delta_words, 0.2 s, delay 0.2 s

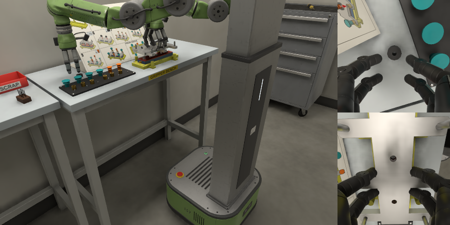R -74 323 1203, 0 100 0, 73 0 -68, 49, tips 19 -32 146, 18 33 146, -18 33 146, -18 -33 146. L -424 350 990, 0 100 0, 37 0 -93, 37, tips 18 26 147, 18 -27 147, -18 -26 147, -18 27 147. Base. Camera 1258, -1 51 86, 100 2 0

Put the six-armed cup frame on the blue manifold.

R left 2 down 1 near 1 tipaway 0 close 15t500527491i500461485m500462485r500538486 L near 1 close 1i500500500m500500500r500500500 B500500500
